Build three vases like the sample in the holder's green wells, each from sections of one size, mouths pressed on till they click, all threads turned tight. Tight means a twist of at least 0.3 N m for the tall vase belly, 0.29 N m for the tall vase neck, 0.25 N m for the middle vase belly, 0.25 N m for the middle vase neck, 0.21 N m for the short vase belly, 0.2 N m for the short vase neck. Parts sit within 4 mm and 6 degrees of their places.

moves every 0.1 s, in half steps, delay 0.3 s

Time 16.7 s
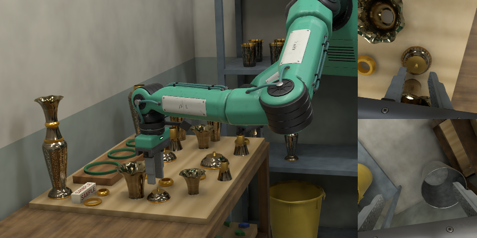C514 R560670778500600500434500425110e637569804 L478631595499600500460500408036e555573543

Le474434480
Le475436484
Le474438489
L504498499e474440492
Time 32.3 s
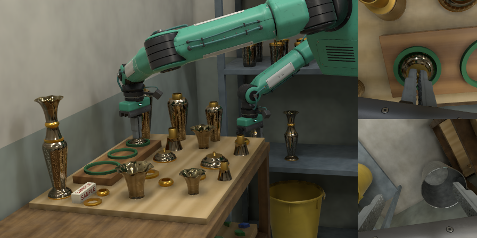C514 R560670778500600500434500425110e637569804 L455632708499600500444500417005e490550625

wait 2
L502492500
L502488500
L502484500
L504484499
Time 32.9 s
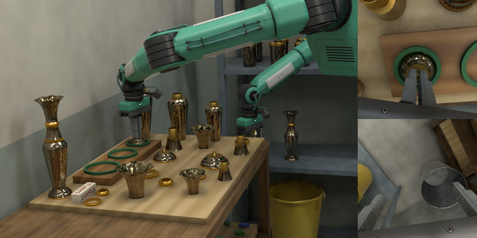C514 R559670778500600500434500425110e637569804 L455632708499600500444500417005e490550625

L504484499
L502486500
L502490500
hold
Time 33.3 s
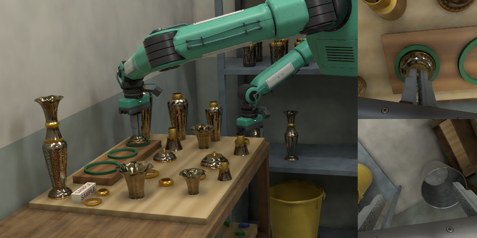C514 R559670778500600500434500425110e637569804 L455629708499600500444500417005e490549624

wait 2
L502500502
L503502504
L502506502
L502508500
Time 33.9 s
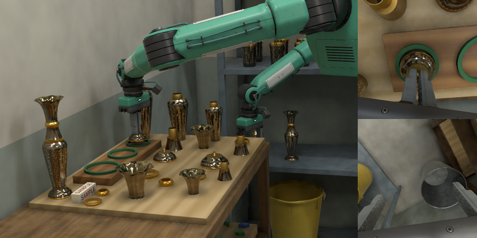C514 R559670778500600500434500425110e637569804 L455628708499600500444500417005e490549624

L502508500
L502508500
L502508500
L502496500
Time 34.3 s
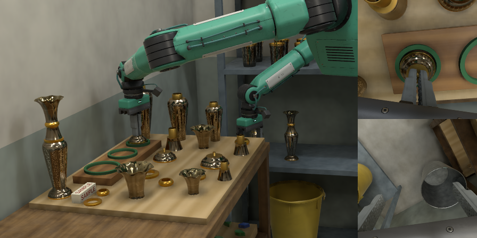C514 R559670778500600500434500425110e637569804 L455630708499600500444500417005e490550625

hold
hold
hold
hold
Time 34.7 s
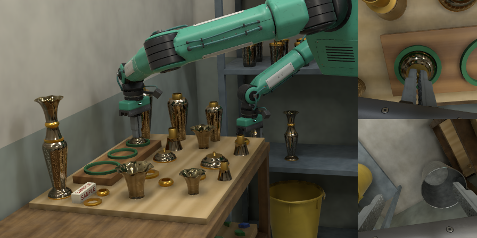C514 R559670778500600500434500425110e637569804 L455631708500600500444500417005e490550625

hold
L502494500
L502490500
L502488500
L502488500
L504488499
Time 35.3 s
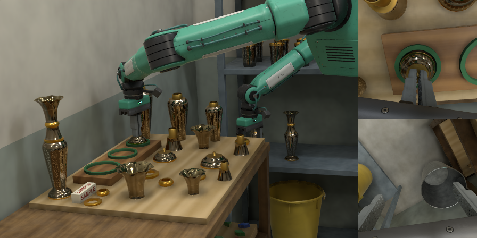C514 R559670778500600500434500425110e637569804 L455630708499600500444500417005e490550625

L504490499
hold
L502496500
hold
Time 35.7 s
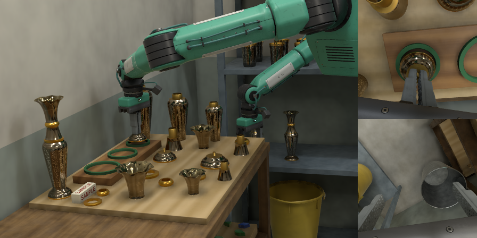C514 R559670778500600500434500425110e637569804 L455628708499600500444500417005e490549624

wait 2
L504500499
L504504499
L504506497
L504508497
L504508499
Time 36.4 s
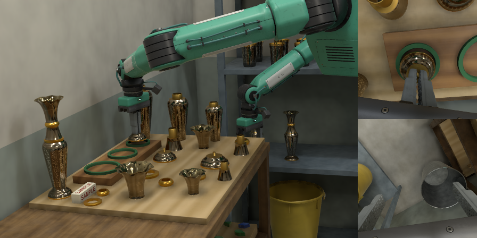C514 R559670778500600500434500425110e637569804 L455628708499600500444500417005e490549625

L502508500
L502508500
L502508500
L502508500
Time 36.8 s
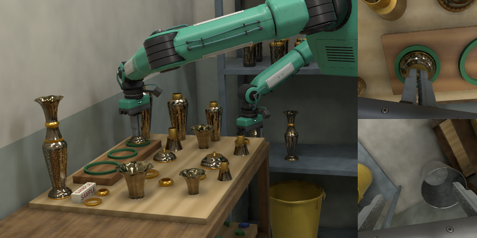C514 R559670778500600500434500425110e637569804 L455631708499600500444500417005e490550625

L502496500
hold
hold
hold
